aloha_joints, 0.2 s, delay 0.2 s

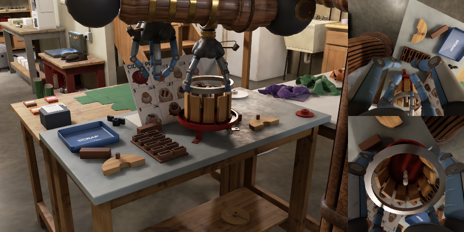R joints 25 93 -98 109 90 -82 -6, 591 8 218, 0 -1 -100, 0 100 -1, 195, tips 0 -111 177, 110 -1 178, 0 109 178, -110 -1 178. L joints 75 94 -81 132 98 -94 -62, 495 338 330, 0 0 -100, 50 87 0, 41, tips 0 30 179, 30 0 179, 0 -30 179, -30 0 178. Torso joints 406. Camera -432 1005 605, 73 -58 -35, -63 -78 -1
[1.309, 1.635, -1.412, 2.310, 1.718, -1.646, -1.078, 0.21, 0.000, 0.030, 0.179, 0.030, 0.000, 0.179, 0.000, -0.030, 0.179, -0.030, 0.000, 0.178, 0.442, 1.630, -1.709, 1.911, 1.579, -1.425, -0.105, 1.00, 0.000, -0.111, 0.177, 0.110, -0.001, 0.178, 0.000, 0.109, 0.178, -0.110, -0.001, 0.178, 0.406]

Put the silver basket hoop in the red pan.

[1.311, 1.637, -1.407, 2.309, 1.724, -1.647, -1.080, 0.21, 0.000, 0.030, 0.178, 0.030, 0.000, 0.179, 0.000, -0.030, 0.179, -0.030, 0.000, 0.178, 0.443, 1.633, -1.720, 1.915, 1.575, -1.407, -0.103, 0.95, 0.000, -0.089, 0.183, 0.072, -0.002, 0.185, 0.000, 0.075, 0.185, -0.072, 0.000, 0.185, 0.403]
